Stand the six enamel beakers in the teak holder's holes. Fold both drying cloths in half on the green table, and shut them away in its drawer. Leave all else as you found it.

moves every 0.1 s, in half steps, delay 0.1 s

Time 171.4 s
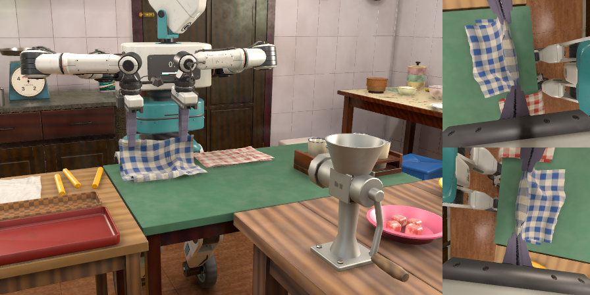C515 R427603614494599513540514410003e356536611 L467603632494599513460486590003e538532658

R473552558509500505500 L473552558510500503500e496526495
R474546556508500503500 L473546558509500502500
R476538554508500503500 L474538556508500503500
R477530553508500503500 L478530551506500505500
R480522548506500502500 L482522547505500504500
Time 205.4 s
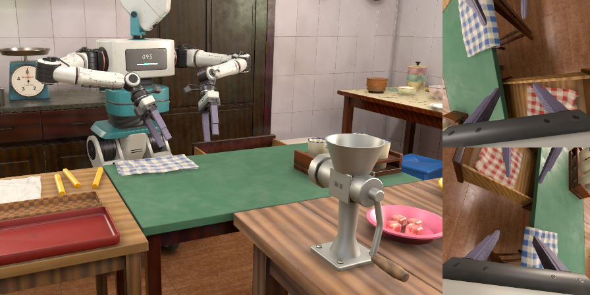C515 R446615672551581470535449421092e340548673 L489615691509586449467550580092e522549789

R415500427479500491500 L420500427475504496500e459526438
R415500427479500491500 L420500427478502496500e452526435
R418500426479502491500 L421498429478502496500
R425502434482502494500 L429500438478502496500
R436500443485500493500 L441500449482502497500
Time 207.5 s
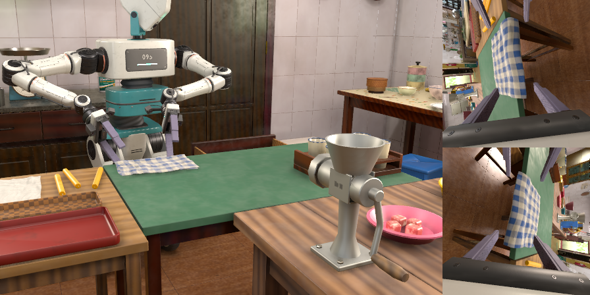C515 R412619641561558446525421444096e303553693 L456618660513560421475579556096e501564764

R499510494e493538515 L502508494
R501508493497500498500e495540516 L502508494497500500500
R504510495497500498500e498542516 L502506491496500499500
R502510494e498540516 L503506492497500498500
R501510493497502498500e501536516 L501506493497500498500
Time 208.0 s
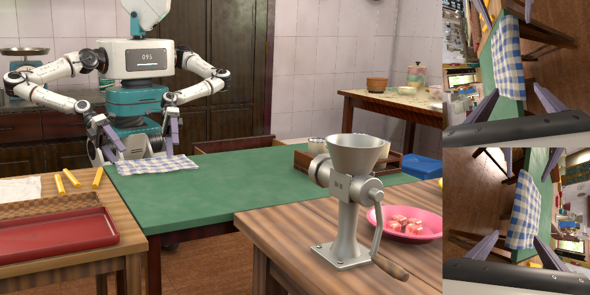C515 R413622639562556445524419446096e302564696 L457621658514557419476581554096e500566764

R502510494e502534514 L502506494
R504510495496500499500e501534516 L503506492497500500500
R503510490e505534514 L504508488
R510510475498500499500e515536507 L507508478498500499500
R517510465498500499482e522532497 L512508469498500499482
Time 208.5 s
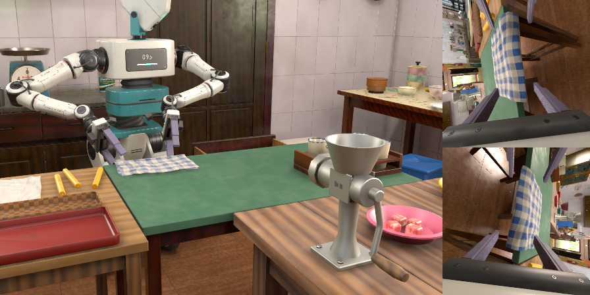C515 R414625637562553443523418448096e302574700 L457622656514555418477582552096e499567763

R516506469e520520490 L512506471
R509504479500500500466e512508491 L508502483500500500466
R501498493e504498495 L501494496
R498492506500502500473e496496502 L498492503498500499460
R494492518 L496494512498500499464
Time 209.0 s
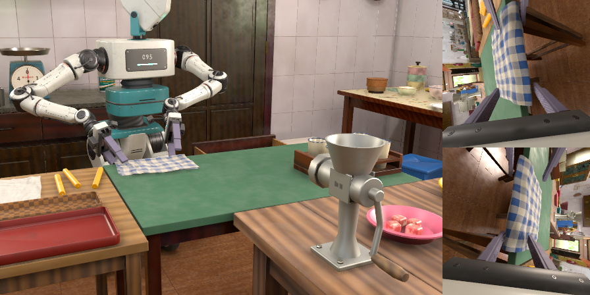C515 R417626631563553443523417449062e306578699 L459623650514555418477583551082e496567762

R490492523500500500484e485496513 L495498516500500500470
R490490523e483498515 L495498516
R490492523500500500490e486498515 L495498514500500500484
R492488517500500500490e489496511 L496496512
R495488514500500500490e492496507 L495496509500500500493
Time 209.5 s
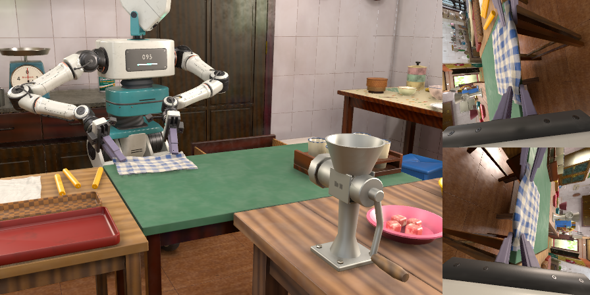C515 R415623636563552442522417449020e303577702 L458622654515554417478583551015e498568763

R497486508500500500490e494492501 L495496506500500500493
R498486503500500500490e496492499 L496496505500500500495
hold
hold
R501500498500500500495
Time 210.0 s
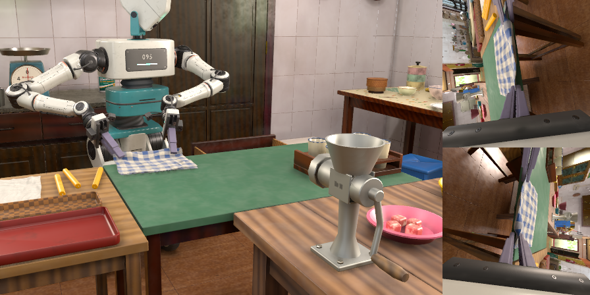C515 R413620638563553442523417449009e301576703 L457621655515554417478584550003e499567763

R500500500500500500495
hold
hold
R500480500506500502500 L500482503508500503500
R500454500514500505490 L499458504515500507500
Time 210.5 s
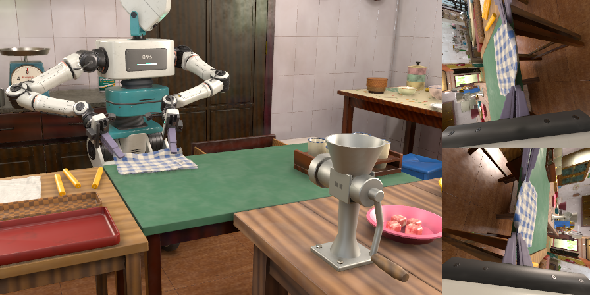C515 R413620638563553443523417448004e301576703 L457620655515554417478583551003e499567763

R500428503518500509500 L499430504519500508500
R498414503523500510500 L498414506523500510500
R498408503524500511500 L497406508524500511500
R499408504526500512500 L497408508525500510500
R501408506527500511500 L494408508527500511500
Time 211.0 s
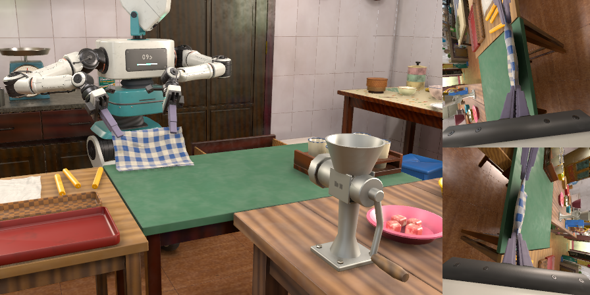C515 R413599639557568454529431434004e303564695 L457599657509570430471570566003e501551761

R502408507525498510500 L497408510526500512500
R513410513525498510500 L509410515524500511500e486440495
R531418522523500510500 L524416521523500510500e495444504
R560440534514500508500 L553438533517500508500e520466520
R582464544508500506500 L582462544509500505500e548482542
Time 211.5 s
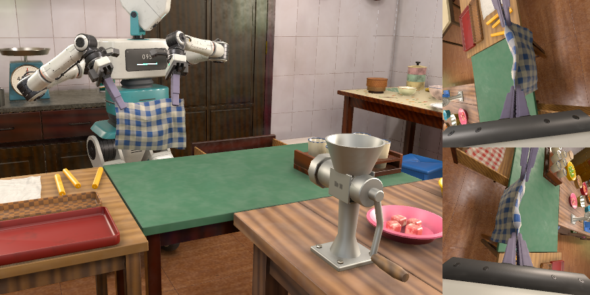C515 R418575643550581472535450421004e323564681 L460575661501585447466550579003e497535759

R597484548 L597484548505500504500e563502556
R600496547 L600496550e563510562
R600504547 L600506550
R602502548 L602506548
R602502548501500498500 L602504548
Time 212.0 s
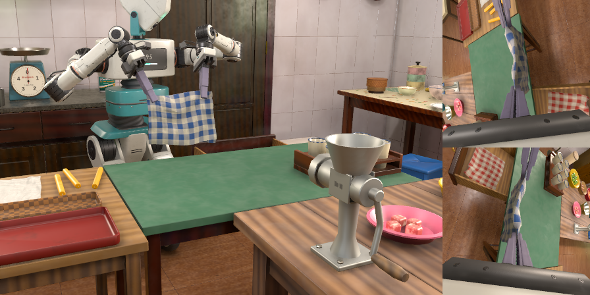C515 R444572656548583473537453420004e351563674 L487572675500586449465547581003e513535774

R602502548 L602502548
R602502548 L602504548
R602502548 L602502548e529504558
R600502550 L602502548501498498500e525502560
R600502550 L602502548e520504553
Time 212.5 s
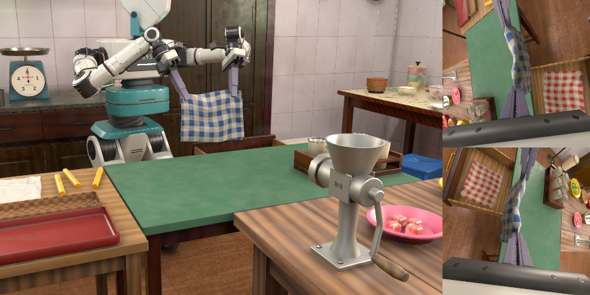C515 R472573669548584474536454419004e377560676 L515573688500586450465547581003e523539791

R600502547 L602504548
R600502547 L602504548
R602502548 L600504547
R600508547e578484556 L597508548
R592532541 L591530543
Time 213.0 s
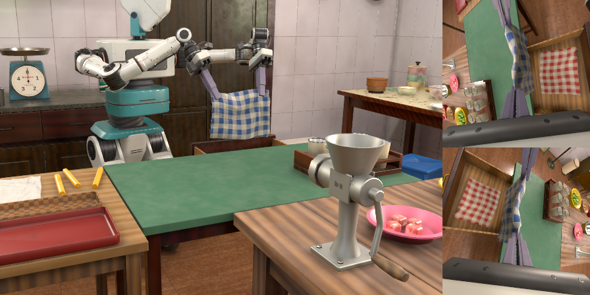C515 R500574683548584474536454419004e400554687 L542574702500586450465547581003e528541804

R578556533 L580556534
R551578516 L553578516
R525586504 L525584504
R508570496 L508568499e501520508
R501546496 L502544497
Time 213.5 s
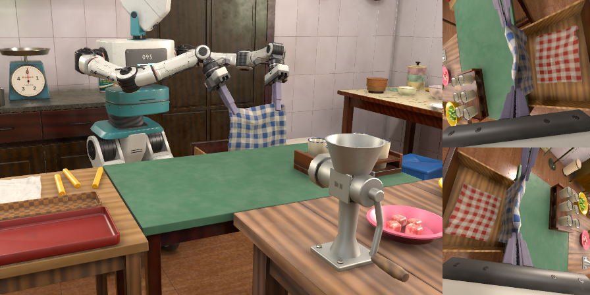C515 R515592689549583473536453419004e412558697 L557592707501587450465547581003e529548809

R500524497 L501524498
R500514497 L498514499
L500504500
hold
L500500500
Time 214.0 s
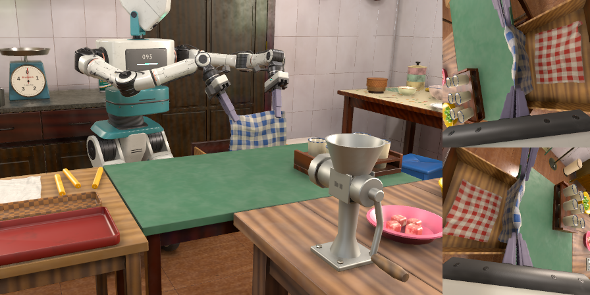C515 R515596688549583474536453419004e411562697 L558596707501586450465547581003e529550810

hold
hold
hold
hold
hold
R501524498502500501500 L501522498502500501500
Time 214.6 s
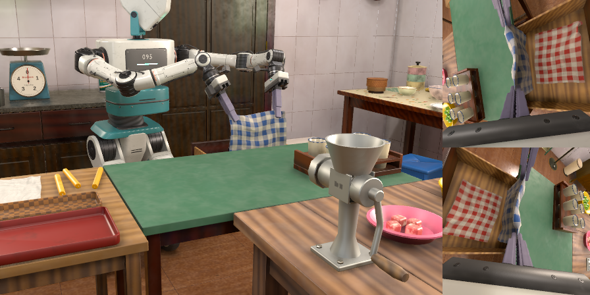C515 R515596688549583474536453419004e411562697 L558596707501586450465547581003e529550810

R501548498504502501500 L502548497503500502500
R499570504508502503500 L499572502508500503500
R493580515510500503500e494544511 L493580515511500506500
R485578536514500505500 L483578535514500505500
R475572552515500507500 L477572553515500507500
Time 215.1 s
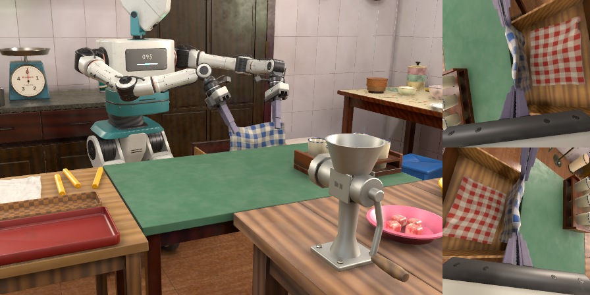C515 R515610689547585478536458417004e410568699 L557610708498589454463542583003e528554808

R472566562517500508500 L475566562517500508500
R472568562518500509500 L474566563518500509500
R473566560518500509500 L472568562519500508500
R472566562519500508500 L472568562519500508500e500510520
R472564562519498508500 L472564562518500509500e499510517
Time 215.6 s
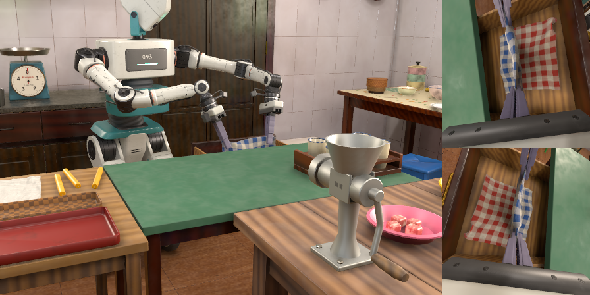C515 R508629705541591491539474411004e406579702 L550629724492595468461526588003e528560815

R472558562518498509500 L472556562517500508500e500510520
R475546562517500508500 L473546560517500508500
R476534557515500507500 L476534557515500507500
R478524551514500505500 L478524551515500507500
R478518544514500505500 L480518545514500505500
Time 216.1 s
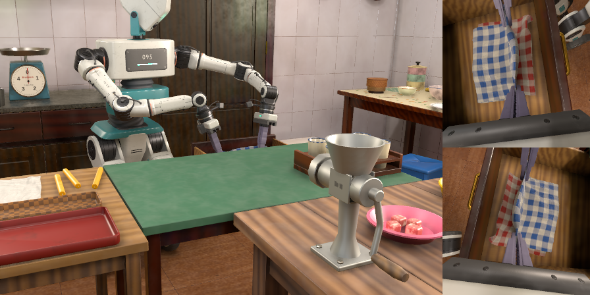C515 R500644722534594506540491409004e403588706 L543643740486598483459510591003e528562821

R485512532509500505500 L485512532509500505500
R491506518503500502531 L491508518505502504532
R497504510502500501500 L497504508
R499502502
hold
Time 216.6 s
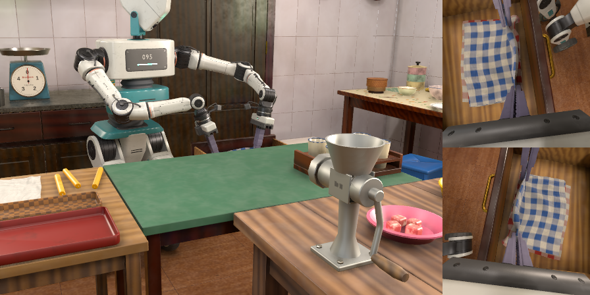C515 R497647729532594512540498408004e402591707 L540647748482598490460502592003e528563823

hold
hold
hold
hold
hold
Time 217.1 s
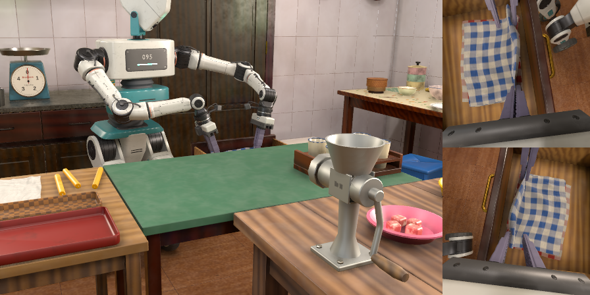C515 R497647729532594512540498408035e402591707 L540647748482598490460502592006e528563823

hold
hold
hold
R500480500e502500501 L499480502500498497500
R499456502 L499456502498498496500
R500428503 L500428500495500494500
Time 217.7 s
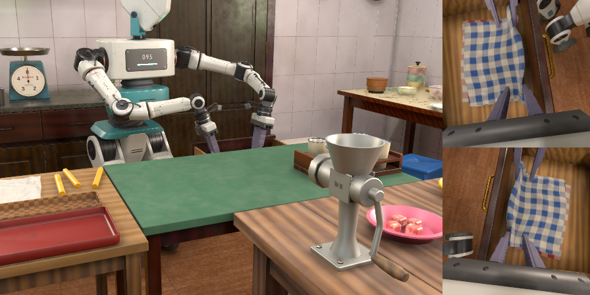C515 R497645729532594512540498408035e402591707 L539645748483598490459502591035e528562824

R500408500 L499410502495500491466
R496398499 L492402507496498489500e503460532
R486400495499500502516 L480408512496498489500e500462536
R465414483496500502500 L454438527499500489500e497474540
R440430469493500502500 L428472540501500488500e493484545
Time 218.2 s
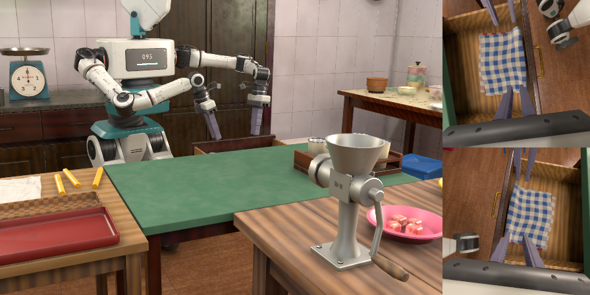C515 R496621729532594512540498408035e405582703 L537622749492599485459510591007e528553833

R423446458492500504500 L413492547503498487500
R417456453492500504500e447474441 L413502547503498487500
R413464453492500504500e436454430 L427518539502500491500
R411464451491500505500e428436426 L445534528502500494500
R411464451491500505500e425428434 L469550514
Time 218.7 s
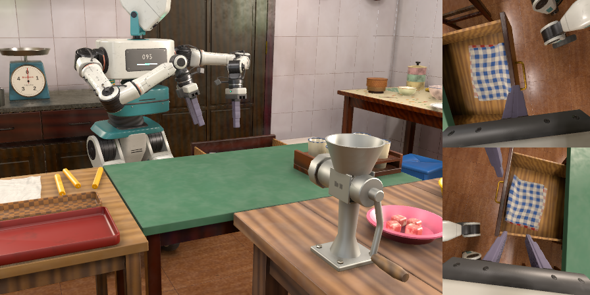C515 R476606718530595504540491409051e393574688 L517619760505599486460515590000e526551844

R411464451491500505500e422428444 L488558503
R414466454492500504500e423438458 L498552499
R419468457494502505500e431458472 L501544498
R436474465494502505500e442466480 L500530497
R456482476e453466486 L501518498
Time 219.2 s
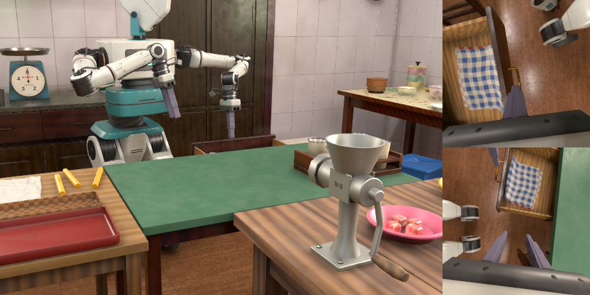C515 R452596705527596495540484410051e373558675 L513633762506599487459514590000e526555843

R473490486498500503500e469476491
R483494492 L500502500
hold
hold
hold
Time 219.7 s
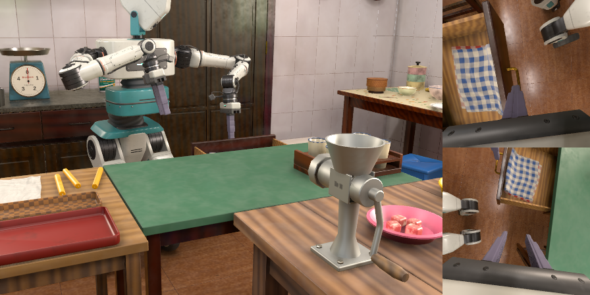C515 R445593702526596493540483410051e365553673 L513635762506599487460514590000e526555843

L508500481497500498500
L517500458494500495500
L528500438491500495500
L537500417486500495500
L551502385477500490500
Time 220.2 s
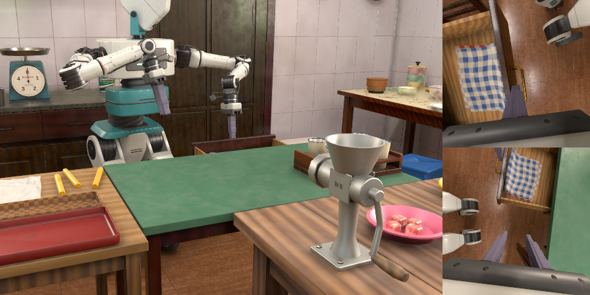C515 R445592702526596493540483410051e366553673 L514635758506599487460515590000e527556839

R502506494 L557502375476500489500
L554502378476500489500
L553500376473500489500
R504502495 L553500379473500489500e500510447
L553500379473500489500
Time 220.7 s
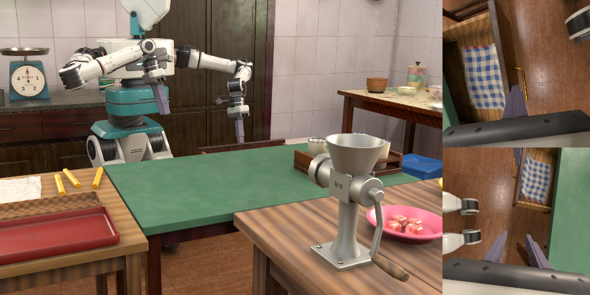C515 R445592702526596493540483410051e365553673 L524635736511597477461526588000e528560825

L552500381473500489500
L552500381474500488500
L551498382476500489500
L550498387476500489500
L543498402477500490500
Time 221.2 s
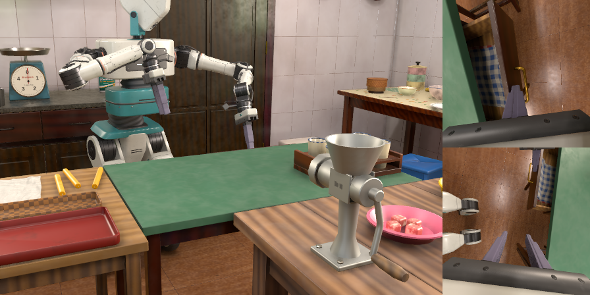C515 R445592702526596493540483410051e365553673 L534636714516592465462538584000e527563811

L535498419481500492500
L531496431
L527496435486500495500
L527496440
L523496444486500495500
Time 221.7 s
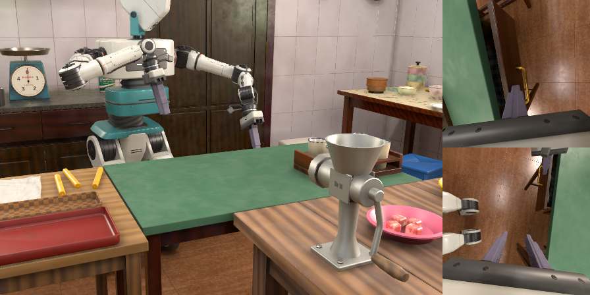C515 R445592702526596493540483410051e365553673 L540636701519590460464544582000e525565802

L521496450
L519496456
hold
hold
hold
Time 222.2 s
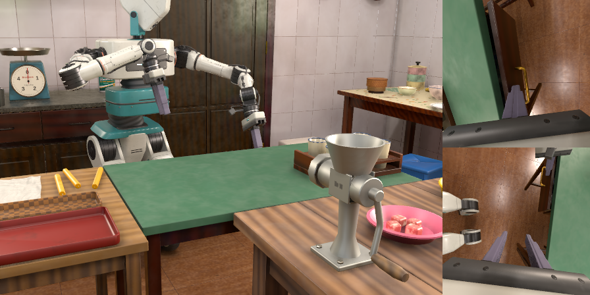C515 R445592702526596493540483410051e365553673 L541636698519589459464546581000e524565800

L515496464
L518496461
L519496456
L519496456
L517496458
L517496458
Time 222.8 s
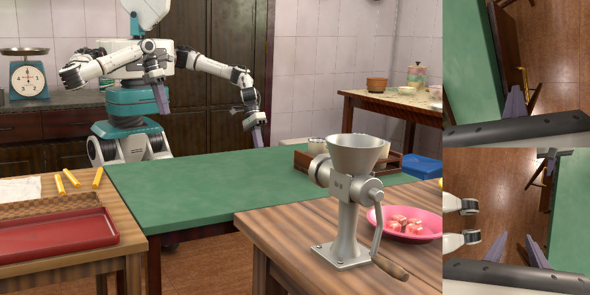C515 R445592702526596493540483410051e365553673 L542636696519589459464546581000e523565798

L519496456
L519496456
L517496458
L518496461
L517496462
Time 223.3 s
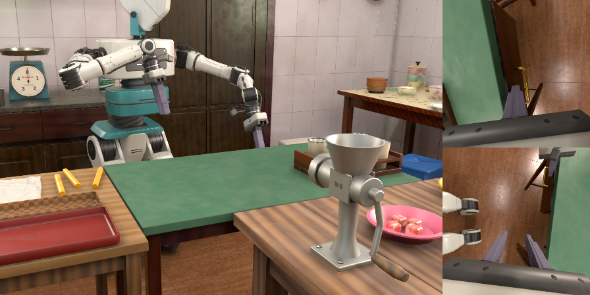C515 R445592702526596493540483410051e365553673 L543636694519589459464546581000e522566795

L517496462
L517496462
L517496462
L517496462
L517496462
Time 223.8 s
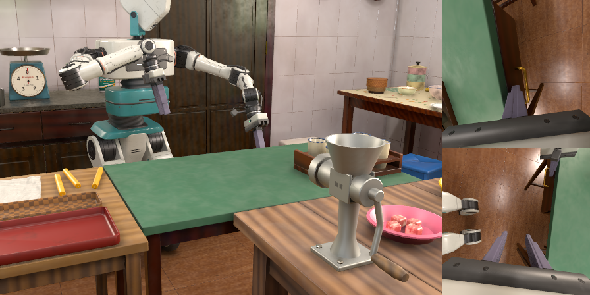C515 R445592702526596493540483410051e365553673 L543636693519589459464546581000e522566794

L517496462
L517496462
L517496462
L518496461
L519496459
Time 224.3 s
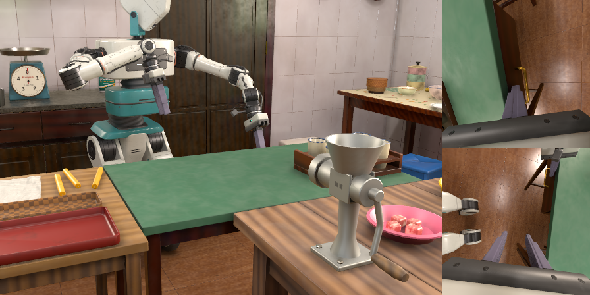C515 R445592702526596493540483410051e365553673 L544636692519589459464545582000e521566793

L520496458
L502506497500500500500
L502506497500500500500
hold
L502504494
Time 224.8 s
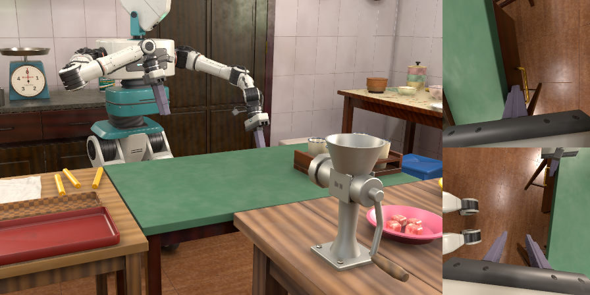C515 R445593701526596493540483410051e365553673 L544636692518590461464543583000e522565793

R503502500 L504504495
hold
L502504497
L498502509
L490500525
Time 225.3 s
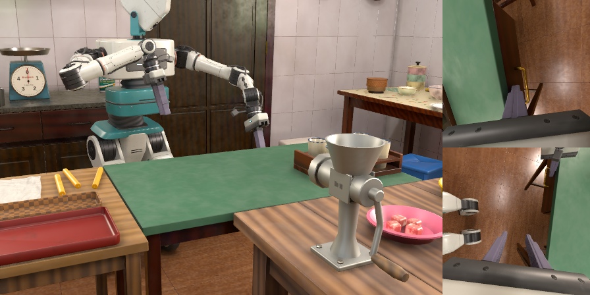C515 R445593702526596493540483410051e366553673 L544636692519590460464545582000e522566793

R498500499 L481488544
L474476556500500500540
L471462566500500500540
L469452572502500501540
L473444565502500501540
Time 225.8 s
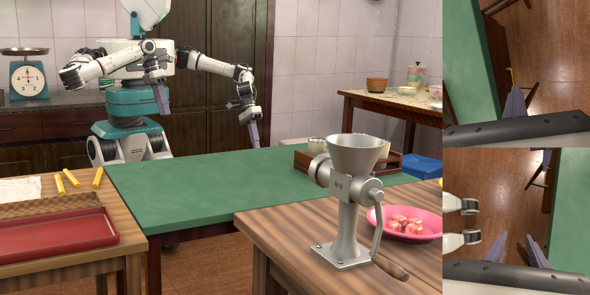C515 R445593701526596493540483410051e365553673 L537630707519589459464545582000e526564807

L476444554502500501540
R500500500 L482456539502500501533
L489470524
L494486511
hold
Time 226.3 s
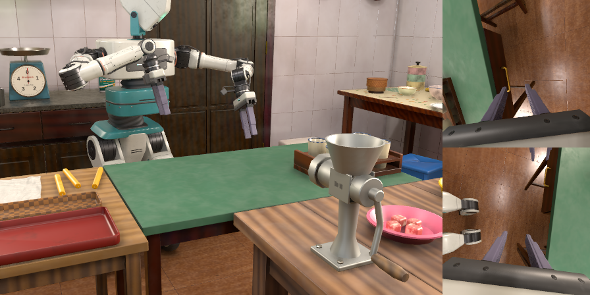C515 R445593701526596493540483410051e365553673 L532618718519589459464545582050e529558819

hold
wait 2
L502500501
L500500503
hold
hold
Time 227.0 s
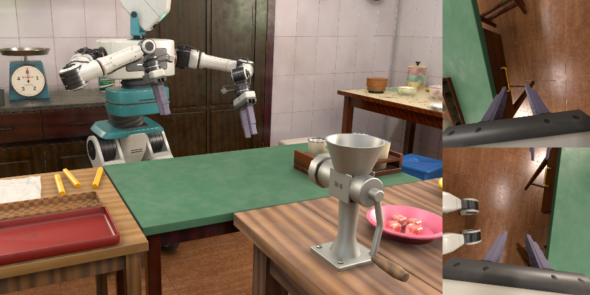C515 R445593701526596493540483410051e365553673 L532618718519590460464544582050e529558820

hold
hold
hold
hold
hold
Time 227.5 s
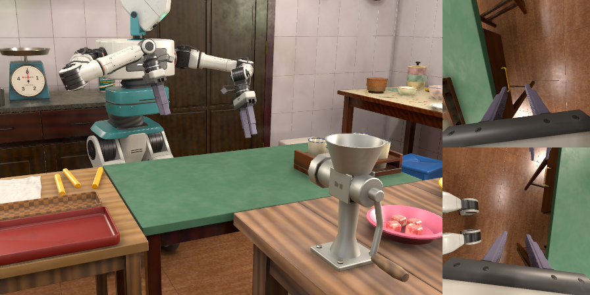C515 R445593701526596493540483410051e365553673 L532618718519590460464544582050e529558820

hold
hold
hold
hold
hold
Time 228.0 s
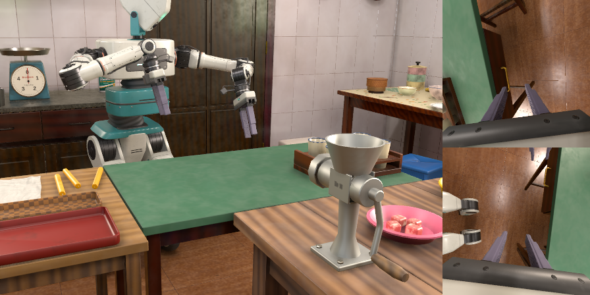C515 R445593701526596493540483410051e365553673 L532618718519590460464544582050e529558820

done
